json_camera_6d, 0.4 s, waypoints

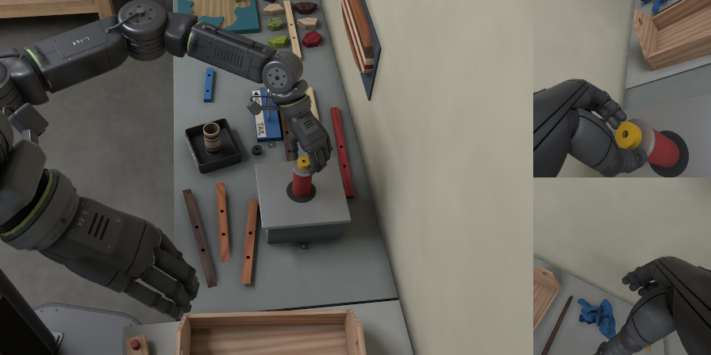R -121 92 529, -1 60 80, 99 12 -9, 81, tips 13 -10 103, 18 89 104, 3 90 105, -11 90 102, -24 88 86. L 80 -33 1190, -1 60 80, -61 -64 47, 38, tips 16 -14 104, 15 -66 105, 3 -63 105, -10 -58 102, -24 -64 92. Base. Camera 1147, 0 -60 -80
{"right": {"position": [-0.121, 0.092, 0.529], "rotation": [0.151, -0.790, 0.594, 0.989, 0.125, -0.086], "gripper": 0.081, "thumb": [0.013, -0.010, 0.103], "index": [0.018, 0.089, 0.104], "middle": [0.003, 0.090, 0.105], "ring": [-0.011, 0.090, 0.102], "little": [-0.024, 0.088, 0.086]}, "left": {"position": [0.080, -0.033, 1.190], "rotation": [-0.792, 0.485, -0.372, -0.611, -0.636, 0.472], "gripper": 0.038, "thumb": [0.016, -0.014, 0.104], "index": [0.015, -0.066, 0.105], "middle": [0.003, -0.063, 0.105], "ring": [-0.010, -0.058, 0.102], "little": [-0.024, -0.064, 0.092]}, "base": [0.000, 0.000, 0.000]}

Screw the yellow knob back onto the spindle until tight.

{"right": {"position": [-0.123, 0.092, 0.528], "rotation": [0.151, -0.791, 0.593, 0.989, 0.124, -0.086], "gripper": 0.081, "thumb": [0.013, -0.010, 0.103], "index": [0.018, 0.089, 0.104], "middle": [0.003, 0.090, 0.105], "ring": [-0.011, 0.090, 0.102], "little": [-0.024, 0.088, 0.086]}, "left": {"position": [0.078, -0.033, 1.189], "rotation": [-0.196, 0.783, -0.590, -0.981, -0.159, 0.115], "gripper": 0.037, "thumb": [0.012, -0.013, 0.104], "index": [0.017, -0.064, 0.105], "middle": [0.003, -0.064, 0.105], "ring": [-0.010, -0.064, 0.102], "little": [-0.024, -0.066, 0.092]}, "base": [0.000, 0.000, 0.000]}
